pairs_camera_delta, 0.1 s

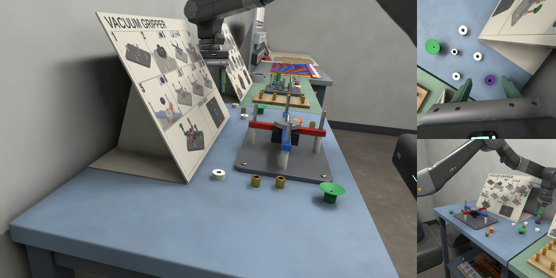R 8 -160 946, 3 98 20, -91 11 -40, 67. Camera 257, 5 -93 -36

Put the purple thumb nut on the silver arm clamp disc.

position x=-11 y=+12 z=+11 rotation rx=+0.2 ry=+6.4 rz=+2.9
